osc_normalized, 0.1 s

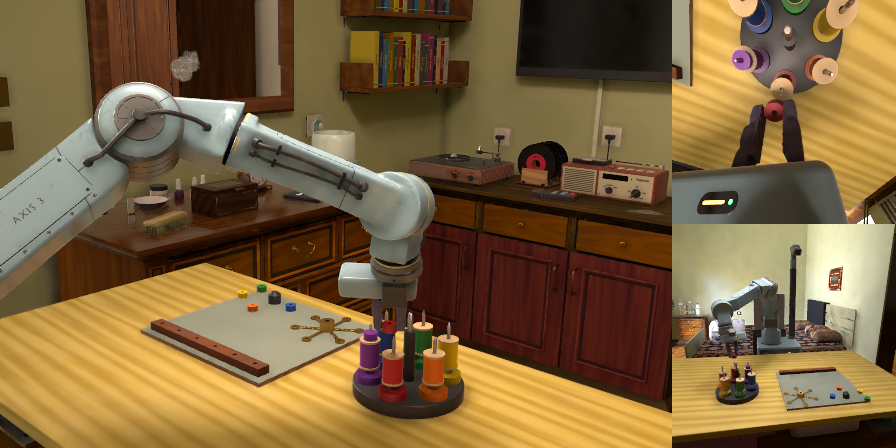R 679 -219 142, 28 18 -94, 56 -83 1, 20. Base. Camera -86 -806 527, 71 66 -25, 68 -73 1

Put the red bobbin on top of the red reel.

[0.019, 0.002, -0.010, 0.000, 0.000, 0.000, 0.58, 0.000, 0.000, 0.000]
